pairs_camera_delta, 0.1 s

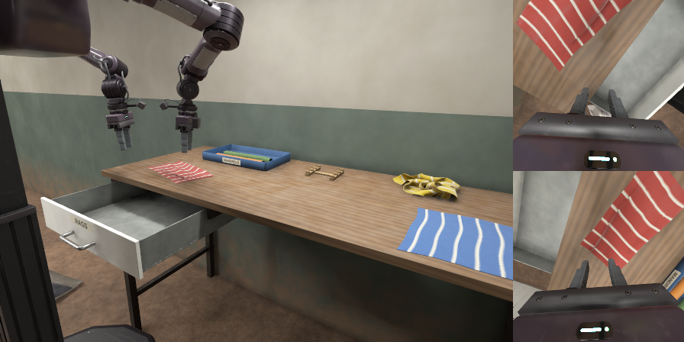R -255 -83 1096, -8 96 28, 9 -27 96, 36. L -491 -96 1133, 8 95 29, -8 30 -95, 37. Base. Camera 1202, 0 -96 -28

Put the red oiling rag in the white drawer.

R: position x=+10 y=-6 z=+31 rotation rx=+0.2 ry=-5.5 rz=-0.9 grip=+1 | L: position x=+18 y=+4 z=+2 rotation rx=-0.7 ry=-4.7 rz=-1.9 | base forward=+0 left=+0 turn_left=+0.0
